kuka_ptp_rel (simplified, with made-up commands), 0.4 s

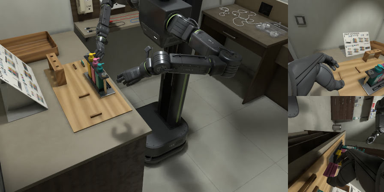R joints 53 80 -94 130 22 -8 -24, 405 -195 860, 75 9 -66, -12 99 0, 26, tips 13 13 105, 13 65 106, 5 37 54, -8 34 49, -18 34 44. L joints 122 97 -118 122 106 -45 34, 440 296 1060, 0 -65 -76, -100 -1 0, 36, tips 12 -15 104, 20 -63 106, 5 -63 106, -9 -34 56, -18 -33 50. Torso joints 717. Base. Camera 818 1045 1698, -41 -63 -66, -86 51 4

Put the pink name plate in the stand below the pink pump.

R: PTP_REL {A1 2.36, A2 -1.74, A3 2.76, A4 1.98, A5 9.71, A6 -14.34, A7 10.23}
R: GRIP(11.0)
R: SET_middle({middle_x 0.0, middle_y 1.0, middle_z 0.1})
R: SET_ring({ring_x -1.0, ring_y 0.9, ring_z -0.8})
